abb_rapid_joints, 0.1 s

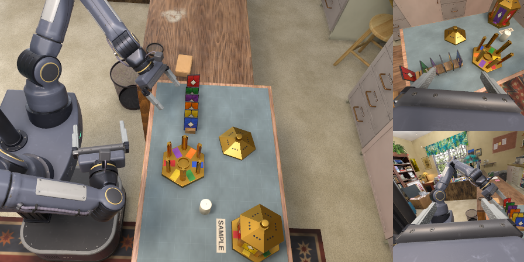R joints 26 15 16 111 53 94 61, 336 -83 334, -25 96 -7, 96 24 -12, 110. L joints 53 33 72 120 95 -33 42, 505 168 174, 61 -30 -73, -43 -90 1, 110. Torso joints 542. Base. Camera 567 -553 1100, 4 53 -85, 100 2 6
T_ROB_R: MoveAbsJ [25.6,15.1,16.4,111.3,53.2,93.6,60.8], vmax, fine, tool0;
T_ROB_R: g_MoveTo 110.0;
T_ROB_L: MoveAbsJ [52.7,33.1,71.7,120.3,95.1,-32.6,42.5], vmax, fine, tool0;
T_ROB_L: g_MoveTo 110.0;
Set_torso [542.0];
Set_base [0.0,0.0,0.0];

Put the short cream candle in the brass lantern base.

T_ROB_R: MoveAbsJ [25.6,15.0,16.4,111.2,53.3,93.7,61.0], vmax, fine, tool0;
T_ROB_L: MoveAbsJ [54.5,36.9,76.2,118.4,91.7,-36.8,43.6], vmax, fine, tool0;
Set_torso [540.6];
Set_base [-0.2,-0.2,0.0];
